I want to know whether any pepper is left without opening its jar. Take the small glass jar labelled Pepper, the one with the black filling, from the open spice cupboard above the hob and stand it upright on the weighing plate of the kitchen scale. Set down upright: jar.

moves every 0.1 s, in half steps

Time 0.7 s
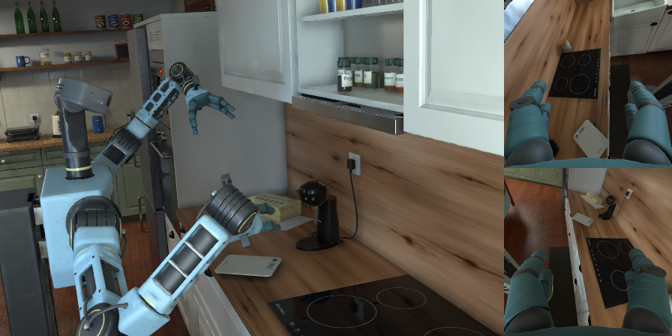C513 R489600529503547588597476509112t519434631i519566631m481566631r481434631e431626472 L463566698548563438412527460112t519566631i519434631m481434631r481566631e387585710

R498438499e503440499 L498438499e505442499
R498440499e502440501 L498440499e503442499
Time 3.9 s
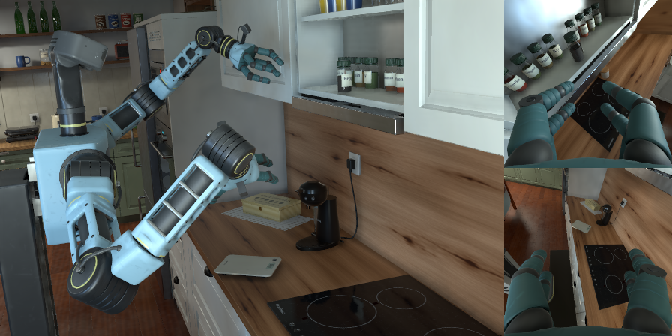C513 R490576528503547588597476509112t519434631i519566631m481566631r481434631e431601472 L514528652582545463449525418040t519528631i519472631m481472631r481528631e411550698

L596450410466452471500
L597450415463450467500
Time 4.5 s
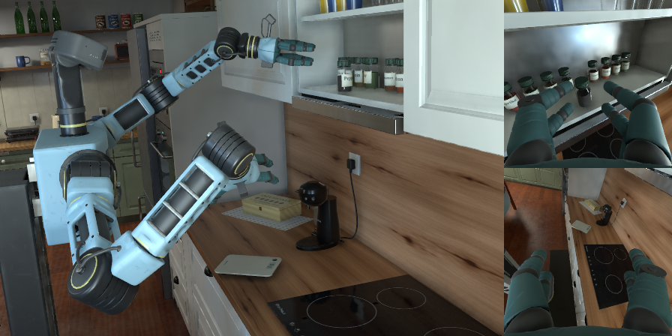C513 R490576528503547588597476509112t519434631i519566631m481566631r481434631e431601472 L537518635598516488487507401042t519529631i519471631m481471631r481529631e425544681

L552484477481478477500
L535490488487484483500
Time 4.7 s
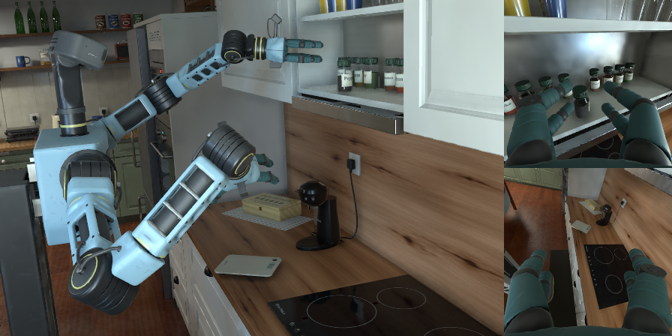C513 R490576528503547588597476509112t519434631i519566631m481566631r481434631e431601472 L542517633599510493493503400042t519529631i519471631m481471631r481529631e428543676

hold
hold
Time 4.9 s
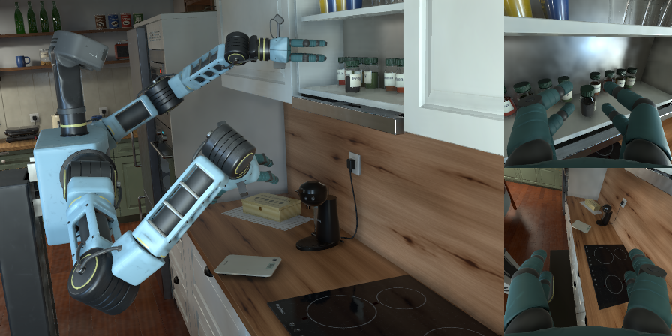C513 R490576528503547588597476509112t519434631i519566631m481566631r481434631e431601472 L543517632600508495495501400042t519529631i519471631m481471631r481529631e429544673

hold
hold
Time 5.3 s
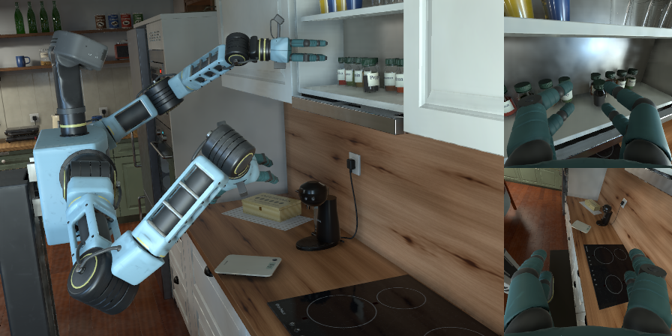C513 R490576529503547588597476509112t519434631i519566631m481566631r481434631e431601472 L544516632600507496496500400042t519529631i519471631m481471631r481529631e430544673

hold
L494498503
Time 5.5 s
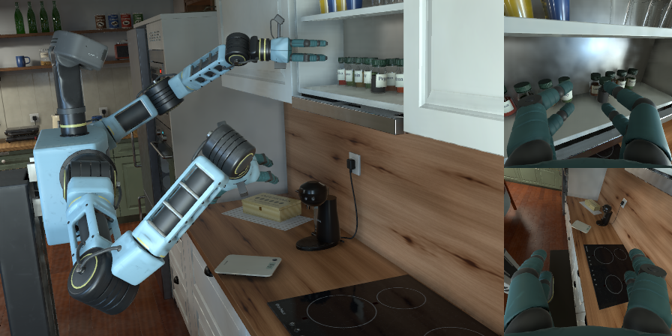C513 R490576528503547588597476509112t519434631i519566631m481566631r481434631e431601472 L544517632600507496496500400042t519529631i519471631m481471631r481529631e430544673

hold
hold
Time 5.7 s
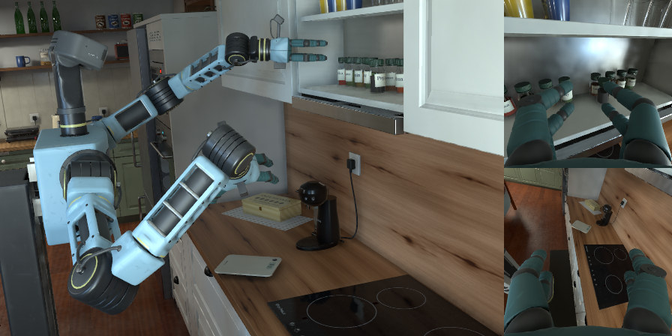C513 R490576528503547588597476509112t519434631i519566631m481566631r481434631e431601472 L543516632600507496496500400042t519529631i519471631m481471631r481529631e429544673

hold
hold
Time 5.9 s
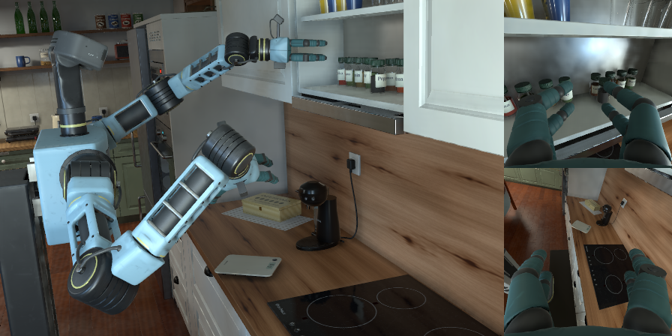C513 R490576529503547588597476509112t519434631i519566631m481566631r481434631e431601472 L543516633600507496496500400042t519529631i519471631m481471631r481529631e429544673

hold
R504498509504500498500t500506500i500494500m500494500r500506500 L488498505
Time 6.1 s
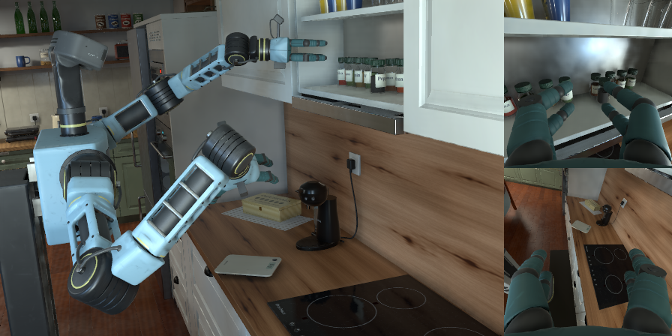C513 R490576529503546588597476509112t519434631i519566631m481566631r481434631e431601472 L543516633600507496496500400042t519529631i519471631m481471631r481529631e429544673

R515498518509502496500t500512500i500488500m500488500r500512500 L480498507498498499500
R533496535519504495500t500511500 L464498514498496499500
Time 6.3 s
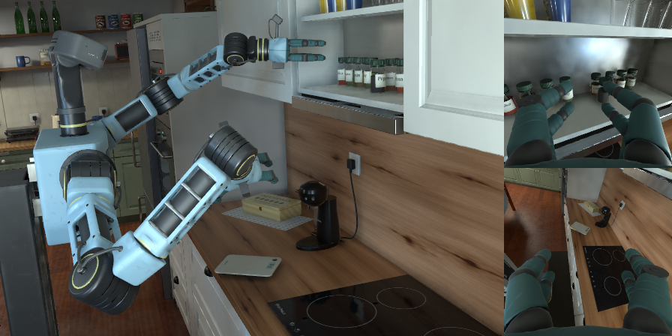C513 R491576530504544590596475508099t519443631i519558632m481558632r481442632e431601472 L542516633600507497496500400042t519529631i519471631m481471631r481529631e429544674

R552494553527506493500t500511500i500489500m500489500r500511500 L450500522
R569486572536510491500t500511500i500489500m500489500r500511500 L436500535500494500500
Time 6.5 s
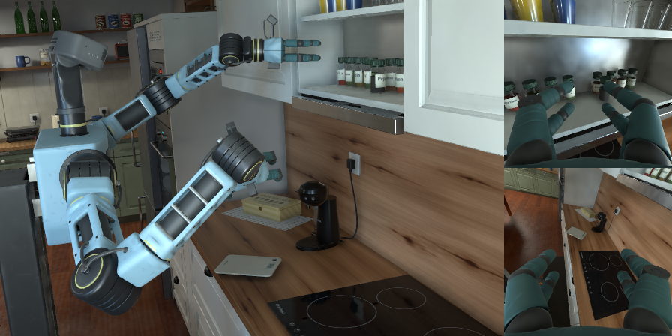C513 R496575534506537593596473505087t519449631i519552632m481552632r481448632e432602473 L538516634600507498498500400042t519529631i519471631m481471631r481529631e427544677

R582478586540514491500t500511500i500489500m500489500r500511500 L425500549500492500500
R587468594538518490500t500511500i500490500m500490500r500510500e536488509 L419502564499490502500
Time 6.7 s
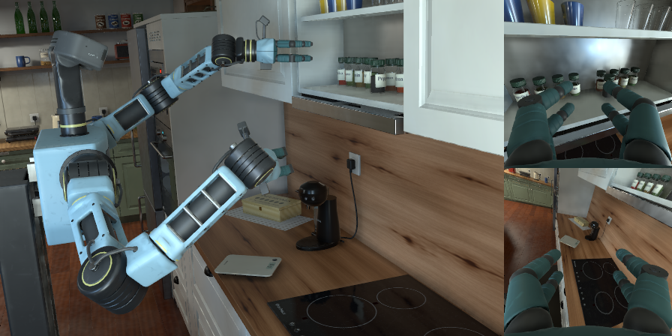C513 R503573541510527596595470499073t519456631i519546632m481546632r481454632e435602474 L533516638600506500500500400042t519529631i519471631m481471631r481529631e424544682

R587458597535522492500t500511500i500490500m500490500r500510500e542476508 L416502574499490502500e438502568
R583448596531524495500t500511500i500489500m500489500r500511500e548468509 L417502584499490502500
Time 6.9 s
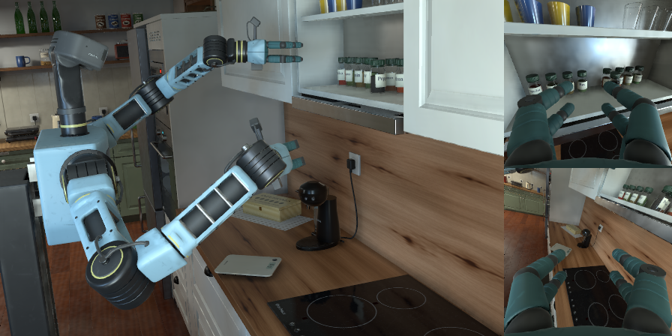C513 R510570549515518597595469491061t519463632i519540632m481540632r481460632e438600474 L527517644600507503503500400042t519529631i519471631m481471631r481529631e420545687

R581442595527526497500t500510500i500489500m500489500r500511500 L419502587500490500500
R575436594523528500500t500505499i500491499m500491499r500509499 L427504590500490500500
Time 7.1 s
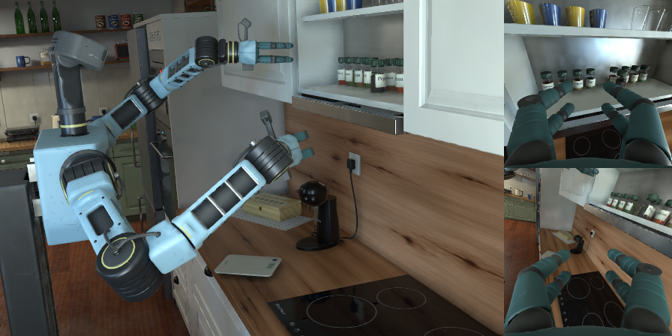C513 R517565556521511597594469483048t519469631i519534632m481534632r481466632e442597475 L520517651600506505505500400042t519529631i519471631m481471631r481529631e414545693

R573430593520530502500t500503499 L437502586500490500500
R570426591516532505500t500504499i500495499m500495499r500505499 L447502580
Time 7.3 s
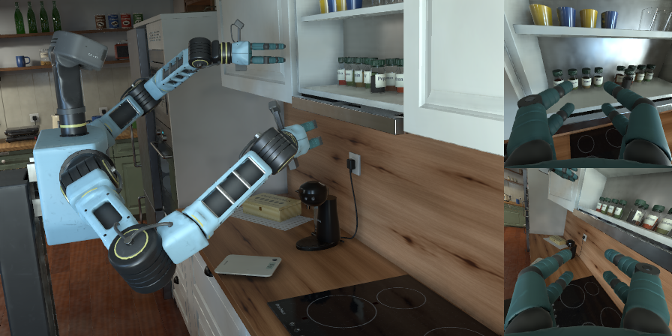C513 R523560564528507596592471475044t519470631i519530631m481530631r481470631e447594477 L516517658599506508508500400042t519529631i519471631m481471631r481529631e409547697

R568422590513534505500t500511498i500486497m500486497r500514497 L455500569499494502500
R564416590512536507500t500503499i500494499m500494499r500506499 L467500553
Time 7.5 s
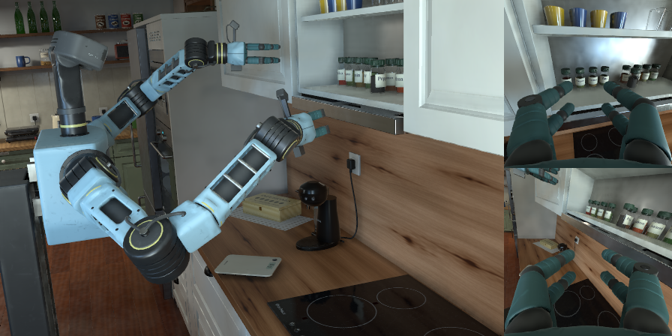C513 R529555571537505593590474466031t519477630i519524630m481524630r481476630e453592481 L513517663599507509509500400042t519529631i519471631m481471631r481529631e405548700

R561412591512536507500t500497501i500502501m500502501r500498501 L476498537500496500500
R561406591511538509500
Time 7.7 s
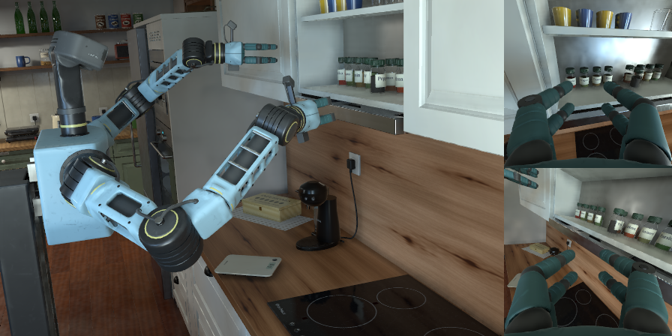C513 R534548577545503589587478456035t519473630i519525630m481525630r481475630e459589485 L511517666599507510510499401042t519529631i519471631m481471631r481529631e403549702

R558404591508538509500t500496501
R558402591508540509500
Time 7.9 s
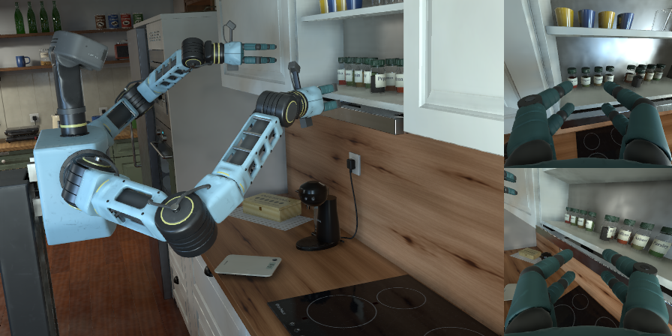C513 R540541584554503584583481448040t519471631i519528631m481528631r481472631e465585491 L511517667599507511511500401042t519529631i519471631m481471631r481529631e402549702

R556402590508544509500
R558402591510546510500
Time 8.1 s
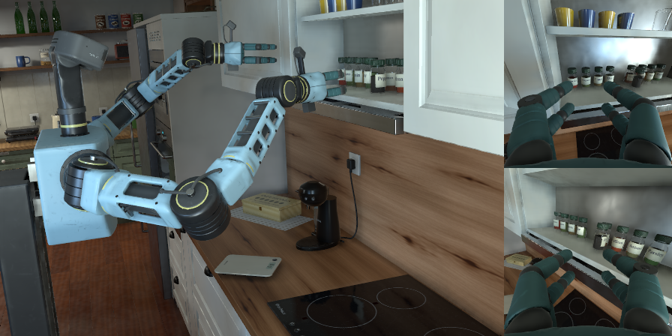C513 R545534591562503578577485439041t519471631i519528631m481528631r481472631e471580499 L511517667599507511511500401042t519529631i519471631m481471631r481529631e402549702

R558402591512548511500
R558410587513548510500
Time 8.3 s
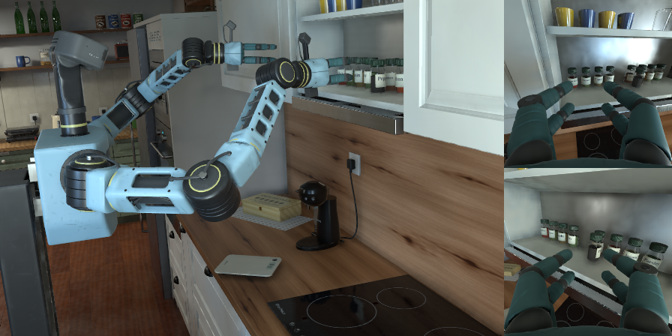C513 R551527598571504570570489429041t519471631i519529631m481529631r481472631e476575509 L511517667599507511511500401042t519529631i519471631m481471631r481529631e402549702

R555420580514546508500
R551436568516542505500 L497498501
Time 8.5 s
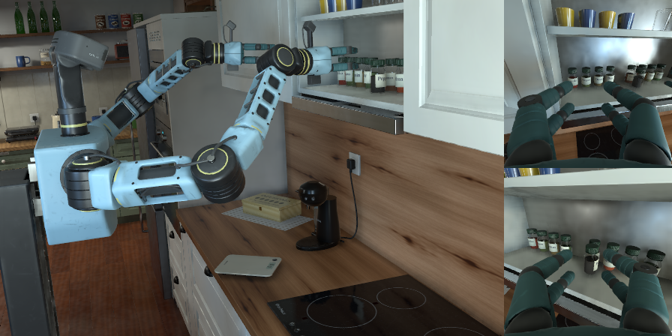C513 R556521605579503561561493421041t519471631i519529631m481529631r481471631e478569519 L511517667599507511511500401042t519529631i519471631m481471631r481529631e402549702

R543452557516536500500
R533470542514528499500
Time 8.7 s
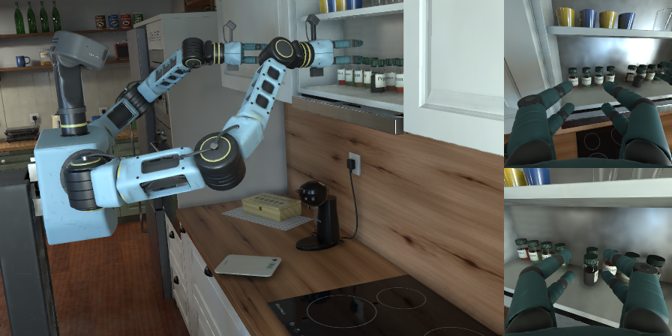C513 R560517609584501554554497416041t519471631i519529631m481529631r481471631e479565528 L511517667599507511511500401042t519529631i519471631m481471631r481529631e402549702

R523482527511520497500
hold
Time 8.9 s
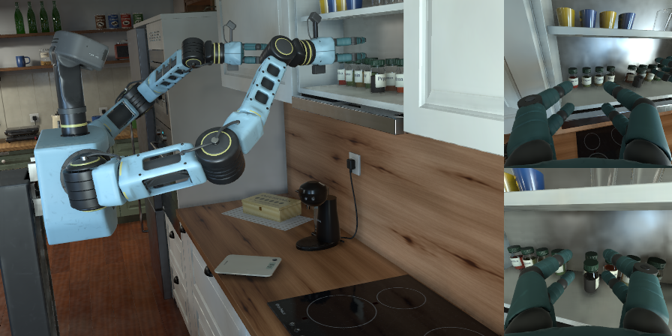C513 R562516611587499549549499413041t519471631i519529631m481529631r481471631e479563533 L511517667599507511511500401042t519529631i519471631m481471631r481529631e402549702

hold
R498498499503504499500
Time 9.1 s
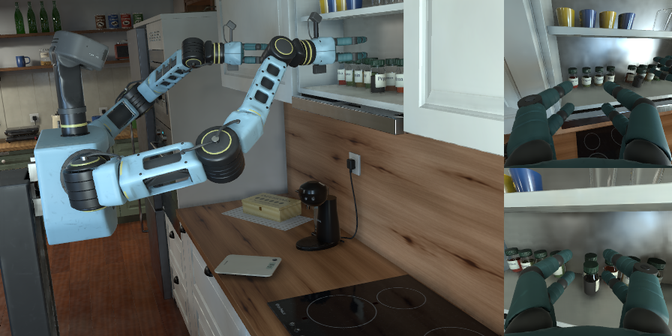C513 R562516612588499548548499412041t519471631i519529631m481529631r481471631e479563535 L511517667599507511511500401042t519529631i519471631m481471631r481529631e402549702

hold
hold
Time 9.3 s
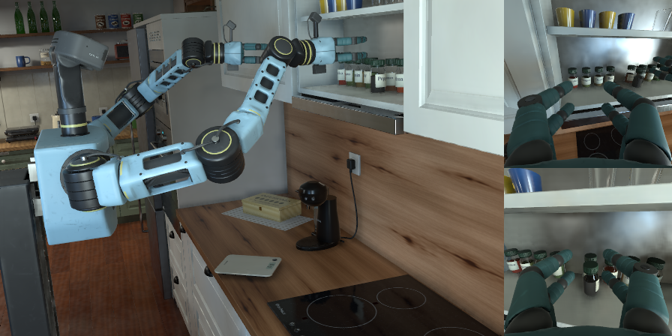C513 R562515612588498547547500412041t519471631i519529631m481529631r481471631e479563535 L511517667599507511511500401042t519529631i519471631m481471631r481529631e402549702

hold
R498500499
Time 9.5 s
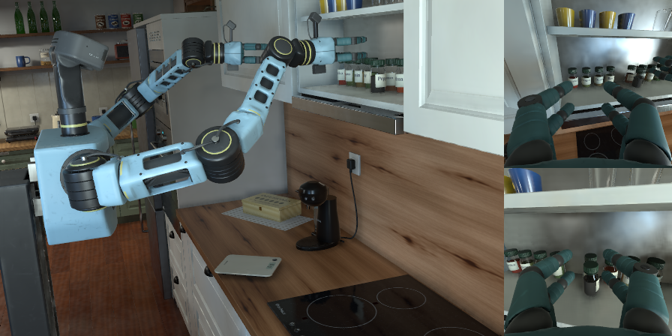C513 R562516612588498547547500412041t519471631i519529631m481529631r481471631e479563535 L511517667599507511511500401042t519529631i519471631m481471631r481529631e402549702

hold
hold
hold
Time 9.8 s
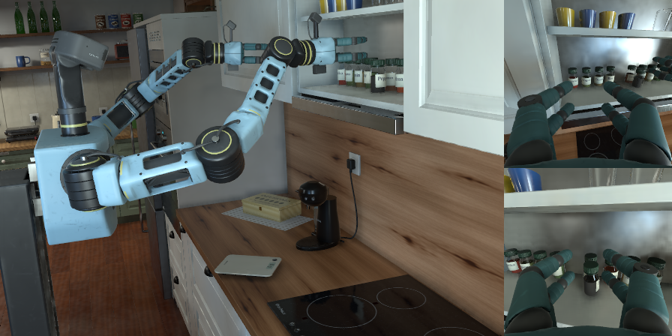C513 R562516612588498547547500412041t519471631i519529631m481529631r481471631e479563536 L511517667599507511511500401042t519529631i519471631m481471631r481529631e402549702

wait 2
R496498495 L496500495
R494496494 L497498494
hold
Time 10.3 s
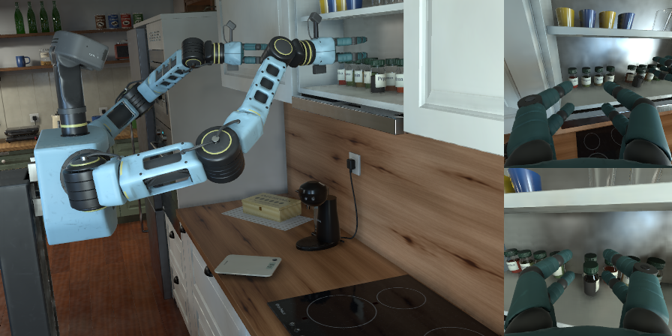C513 R562516612588498547547500412041t519471631i519529631m481529631r481471631e479563535 L511517667599507511511500401042t519529631i519471631m481471631r481529631e402549702

hold
hold
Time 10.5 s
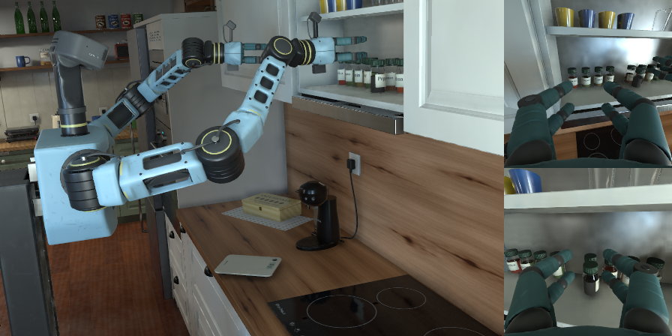C513 R562515611588498547547500412041t519471631i519529631m481529631r481471631e479563535 L511517667599507511511500401042t519529631i519471631m481471631r481529631e402549702

hold
R503502499
R511506504
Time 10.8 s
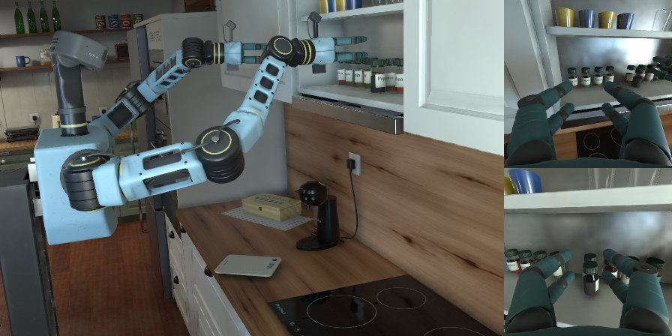C513 R562515611588498547547500412041t519471631i519529631m481529631r481471631e479563535 L511517667599507511511500401042t519529631i519471631m481471631r481529631e402549702

R527514509
R540520514
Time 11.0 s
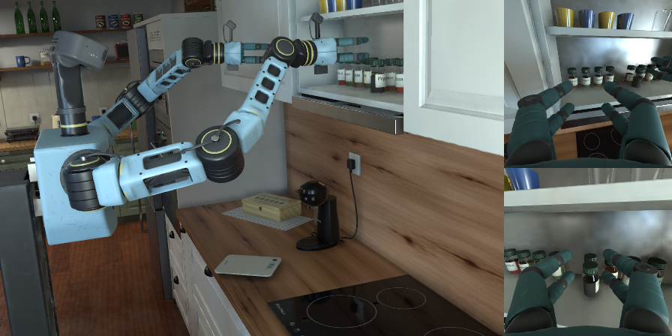C513 R564516612588498547547500412041t519471631i519529631m481529631r481471631e479563536 L511517667599507511511500401042t519529631i519471631m481471631r481529631e402549702

R548522516
R549522519
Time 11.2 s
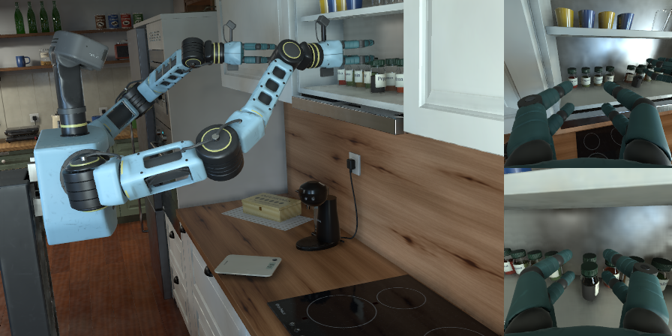C513 R568518614588498547547500412041t519471631i519529631m481529631r481471631e478562539 L511517667599507511511500401042t519529631i519471631m481471631r481529631e402549702

R544518516
R536514514
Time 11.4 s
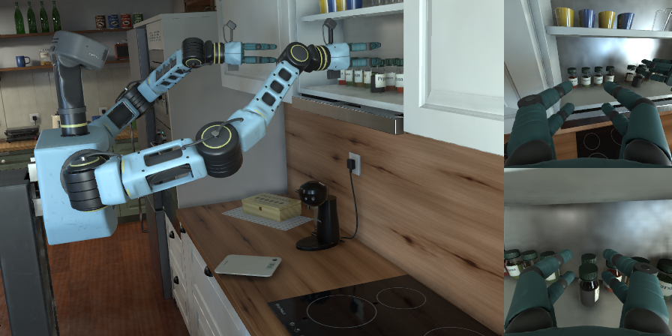C513 R572520615588498547547500412041t519471631i519529631m481529631r481471631e478561542 L511517667599507511511500401042t519529631i519471631m481471631r481529631e402549702

R525510510
R515506506
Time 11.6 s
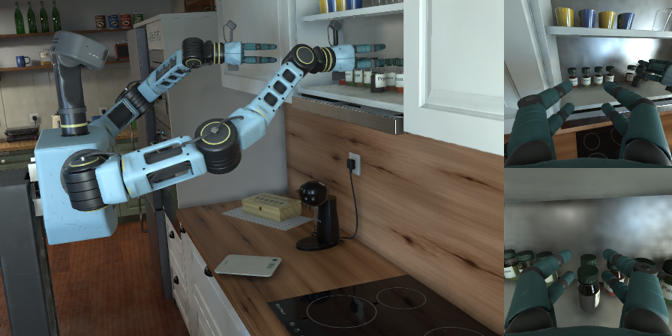C513 R575521617588498547547500412041t519471631i519529631m481529631r481471631e477560545 L511517667599507511511500401042t519529631i519471631m481471631r481529631e402549702

hold
hold
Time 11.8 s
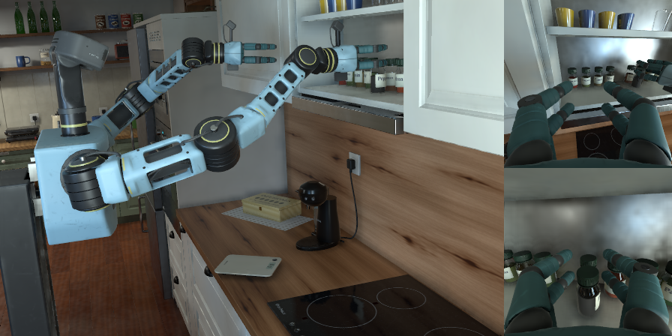C513 R576521617588498547547500412041t519471631i519529631m481529631r481471631e477559547 L511517667599507511511500401042t519529631i519471631m481471631r481529631e402549702

R498500496 L498500496
Rt500505500i500495500m500495500r500505500
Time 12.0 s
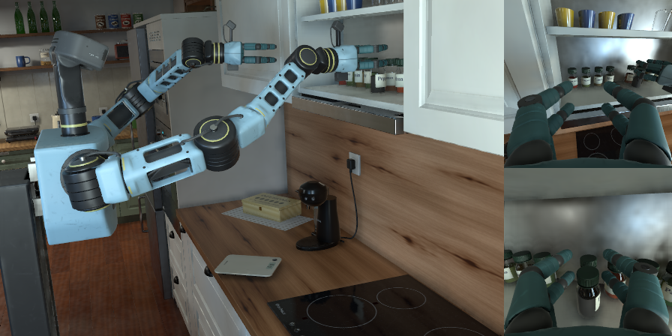C513 R576521617588498547547500412041t519471631i519529631m481529631r481471631e476559547 L511517667599507511511500401042t519529631i519471631m481471631r481529631e402549702

hold
Rt500505500i500495500m500495500r500505500
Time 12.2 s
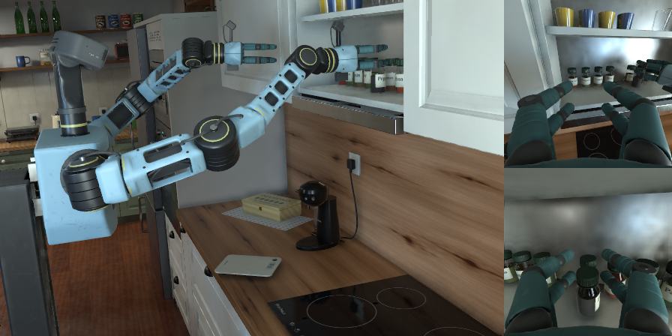C513 R576521617588498547547500412035t519474631i519526631m481526631r481474631e476559547 L511517667599507511511500401042t519529631i519471631m481471631r481529631e402549702

Ri500498500m500498500r500502500
Rt500507498i500488496m500488496r500513496
